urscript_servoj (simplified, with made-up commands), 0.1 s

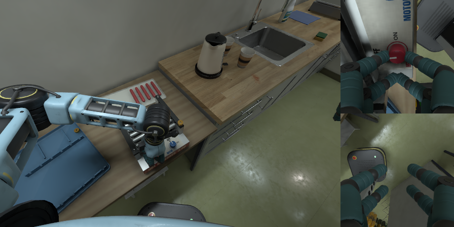R joints 79 93 -50 122 106 -114 125, 329 -388 1068, 0 0 -100, -5 -100 0, 28, tips 18 -22 131, 19 22 131, -19 22 131, -19 -22 131. L joints 75 32 -99 120 -105 92 -58, 313 93 804, -9 17 -98, -85 -53 -1, 17, tips 18 16 129, 19 -17 130, -19 -5 127, -19 5 127. Torso joints 654. Base. Camera 123 5 1345, 59 5 -81, 8 -100 0
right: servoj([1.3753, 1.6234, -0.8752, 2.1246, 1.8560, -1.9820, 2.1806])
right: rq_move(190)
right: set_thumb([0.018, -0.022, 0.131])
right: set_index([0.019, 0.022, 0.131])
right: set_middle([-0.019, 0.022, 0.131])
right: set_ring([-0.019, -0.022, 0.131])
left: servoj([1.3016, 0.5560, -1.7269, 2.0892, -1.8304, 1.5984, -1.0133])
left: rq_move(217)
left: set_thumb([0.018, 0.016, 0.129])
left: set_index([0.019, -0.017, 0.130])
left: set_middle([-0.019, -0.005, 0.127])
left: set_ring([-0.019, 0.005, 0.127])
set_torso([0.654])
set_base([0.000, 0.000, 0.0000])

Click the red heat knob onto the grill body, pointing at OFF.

right: servoj([1.3771, 1.6223, -0.8733, 2.1239, 1.8576, -1.9852, 2.1818])
left: servoj([1.3006, 0.5504, -1.7284, 2.0813, -1.8224, 1.6049, -1.0157])
left: rq_move(247)
left: set_thumb([0.018, 0.013, 0.128])
left: set_index([0.019, -0.011, 0.128])
left: set_middle([-0.019, 0.000, 0.125])
left: set_ring([-0.019, 0.000, 0.124])
set_base([0.000, 0.000, 0.0002])
